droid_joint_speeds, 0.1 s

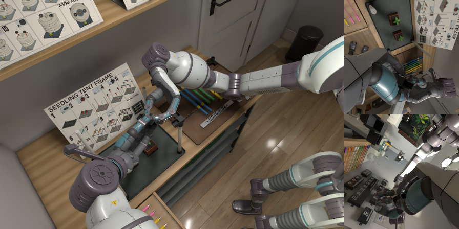R joints 46 27 -9 104 -57 85 39, 623 -80 429, 42 91 0, -91 42 1, 12, tips 20 41 152, 33 73 154, 9 75 154. L joints 100 42 -85 94 -43 67 -76, 639 -43 434, -44 -90 4, -8 8 99, 40, tips 21 -28 153, 34 -88 155, 9 -88 154. Torso joints 534. Base. Camera 532 303 1003, 4 -57 -82, -100 -6 -1

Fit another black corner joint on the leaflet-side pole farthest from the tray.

[0.00, 0.00, 0.00, 0.00, 0.00, 0.00, 0.00, 1.00, 0.000, 0.000, 0.000, 0.000, 0.000, 0.000, -0.002, -0.007, -0.011, 0.00, 0.00, 0.00, 0.00, 0.00, 0.00, 0.00, 0.75, 0.000, -0.035, 0.000, 0.000, 0.031, 0.000, 0.000, 0.035, 0.000, 0.000, 0.000, 0.000, 0.00]
